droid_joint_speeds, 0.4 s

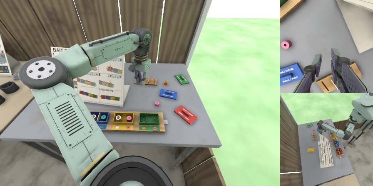R joints -39 109 86 97 -110 -92 -12, 722 -106 106, -1 0 -100, 74 67 -1, 20. Torso joints 612. Base. Camera 235 -14 523, 69 -12 -72, -17 -98 0

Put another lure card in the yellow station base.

[0.64, -0.11, 0.26, -1.09, 0.13, -0.06, -0.50, 0.83, 0.001, 0.000, 0.000, 0.000]
